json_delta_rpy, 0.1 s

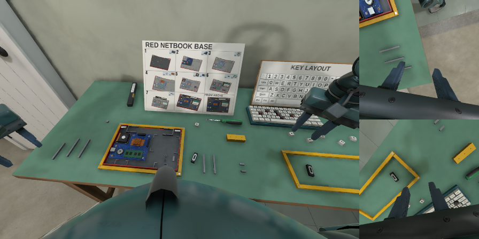R 325 -393 974, 0 0 -100, 66 75 0, 39. L 325 387 971, 1 1 -100, -78 63 0, 57. Base. Head -5 48. Camera 107 -7 1301, 67 -6 -74, -9 -100 0

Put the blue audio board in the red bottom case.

{"base": {"forward": -1.0, "left": -17.1, "turn_left": 0.9}}
